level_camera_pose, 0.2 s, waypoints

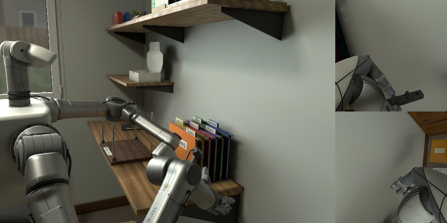R 162 406 789, 45 17 87, 55 71 -43, 104, tips 9 -10 133, 25 112 135, 7 113 135, -11 113 131. L 147 591 1060, 27 84 -47, -91 7 -40, 10, tips 15 -32 134, 16 -68 136, 7 -47 80, -11 -43 71. Base. Camera 619, 0 22 98, 100 -2 0
R541601447545517587555571457104t500500500i500500500m500500500r500500500 L537648515527584453409507460010t500500500i500500500m500500500r500500500 B500500500

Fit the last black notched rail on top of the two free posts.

L537649515527584453409507460004t501496500i501505500
